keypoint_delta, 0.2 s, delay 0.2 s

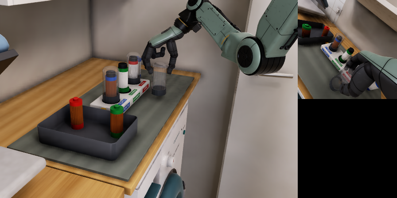R 55 345 1059, 0 100 0, -100 0 4, 48, tips 19 21 149, 31 89 150, 8 88 150, -13 49 73. Camera 474, 2 41 91, 100 -4 0

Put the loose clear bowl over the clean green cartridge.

R487414498486500511517501488t502524496i499487498m500489497r500501495
